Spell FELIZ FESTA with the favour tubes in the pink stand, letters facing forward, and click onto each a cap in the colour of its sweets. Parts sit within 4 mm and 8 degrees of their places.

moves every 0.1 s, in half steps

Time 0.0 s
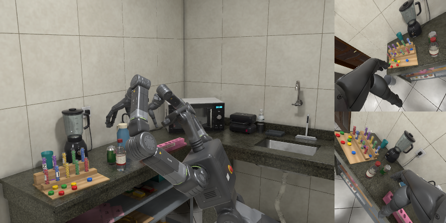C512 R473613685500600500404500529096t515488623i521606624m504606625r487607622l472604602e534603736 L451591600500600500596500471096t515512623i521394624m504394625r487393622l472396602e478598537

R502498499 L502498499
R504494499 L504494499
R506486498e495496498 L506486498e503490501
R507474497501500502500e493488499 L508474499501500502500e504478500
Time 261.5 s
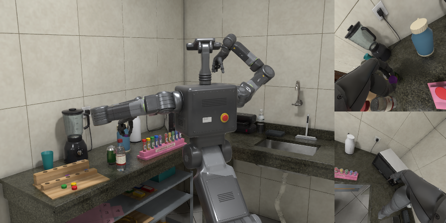C512 R589542769500600500460500592096t515488623i521606624m504606625r487607622l472604602e654546730 L443632709500600499593500462019t515471624i524436625m506437625r490457556l478458551e419588636

L604502592502542499500t501492498i499506498e526522608
L606502591500542500500t502490498i499507498e535522609
L603502590500542500500t502488497i498508498m500504499e538518599
L605504589502542499500t502486496i498509497e545514596
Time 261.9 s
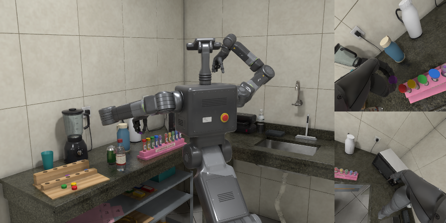C512 R589542769500600500460500592096t515488623i521606624m504606625r487607622l472604602e654546730 L464633728499600499577500437019t514471624i524436625m506437624r490457556l478458551e426592658

L602506588502542499500t502486496m500505498e549510590
L599508585502540499500t502485496i498510497e553508584
L589510576500536500500t502484495m500505498e551506572
L572512562500530500500
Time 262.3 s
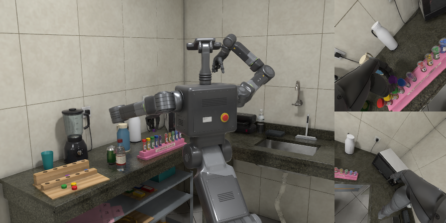C512 R589542769500600500460500592096t515488623i521606624m504606625r487607622l472604602e654546730 L484635745499600499557500418019t514471624i523436625m506437624r490457556l478458551e436593675

L549514543501522497500
L527512524501512497500
L509506507t502488497i499510497m500504499
L502500499t501491498i499508498m500502500
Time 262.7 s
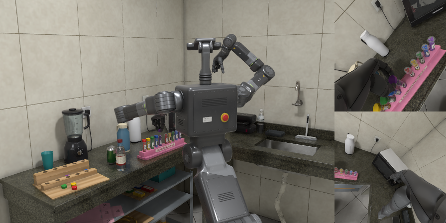C512 R589542769500600500460500592096t515488623i521606624m504606625r487607622l472604602e654546730 L491637752500600499548499412019t515470624i523436625m506437625r490457556l478458551e441595680

Lm500502499
hold
hold
hold
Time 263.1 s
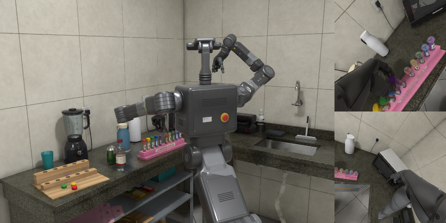C512 R589542769500600500460500592096t515488623i521606624m504606625r487607622l472604602e654546730 L491637752500600499548499412019t514471624i524436625m506437624r490457556l478458551e441595680

L496498495
L495498493
hold
hold
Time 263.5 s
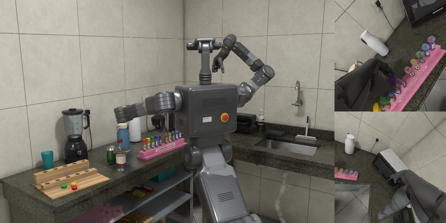C512 R589542769500600500460500592096t515488623i521606624m504606625r487607622l472604602e654546730 L491637751500600499548500413019t514471624i524436625m506437624r490457556l478458551e441595680

hold
L497510497
L495520498503500501500
L495526498
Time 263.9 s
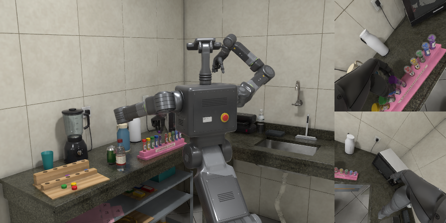C512 R589542769500600500460500592096t515488623i521606624m504606625r487607622l472604602e654546730 L490640751499600500548500412019t514471624i524436625m506437624r490457556l478458551e441596679

L497524497
L499520496
L499518498
L499512498
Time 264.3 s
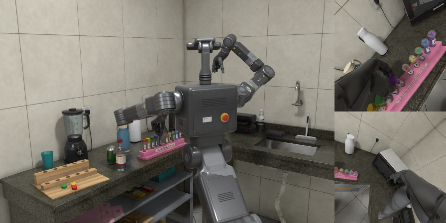C512 R589542769500600500460500592096t515488623i521606624m504606625r487607622l472604602e654546730 L490644751499600500548501413019t514471624i524436625m506437624r490457556l478458551e441598678

hold
hold
hold
L499498496499500498500t501495499i499504499m500501500
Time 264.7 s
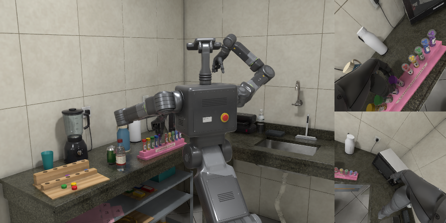C512 R589542769500600500460500592096t515488623i521606624m504606625r487607622l472604602e654546730 L490645751499600500548501413020t514471624i524436625m506437624r490457556l478458551e441599678

L499500496t500499500i500501500m500501500
Lt500501500i500499500m500499500
Lt500502500i500498500m500498500
Lt500502500i500498500m500497500
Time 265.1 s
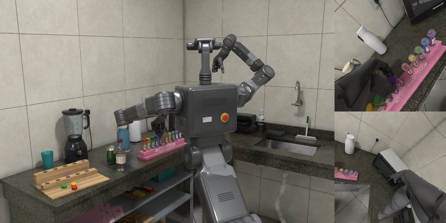C512 R589542769500600500460500592096t515488623i521606624m504606625r487607622l472604602e654546730 L490645751500600500548500413023t514473624i524434626m506436625r490457556l478458551e441599678

L497496499t500503500i500497500m500497500
L494480496t500502500i500497500m500497500r500501501l500501501
L490466496t501501500r500501502
L491472495m500498500r500502506l501502505e491482499
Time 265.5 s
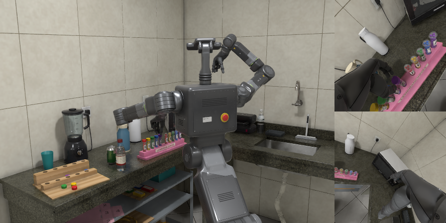C512 R589542769500600500460500592096t515488623i521606624m504606625r487607622l472604602e654546730 L489642751500600500548500413028t514475624i524431626m506432625r490458557l478459552e440598678

L496488495r500501504l501501504
Lr500503504
Lr500501505l500501504
Ll500501504
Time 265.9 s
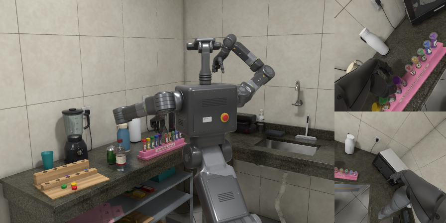C512 R589542769500600500460500592096t515488623i521606624m504606625r487607622l472604602e654546730 L489640751500600500548500413029t515475624i524431626m506431625r490460564l478461557e439596678

Lt500495500i500506500m500504501r500499503
hold
Li500506500m500504500r500500501
Lt500496500i500506500m500506500
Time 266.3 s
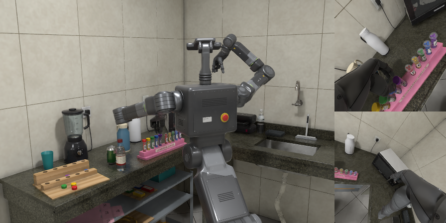C512 R589542769500600500460500592096t515488623i521606624m504606625r487607622l472604602e654546730 L489640751500600500548500413019t515471624i524437626m506435625r490460566l478461559e439596678

Lt500496500i500506500
Li500506500m500505500
Lt500496500i500507500m500506500
Lt500496500i500507500m500506500
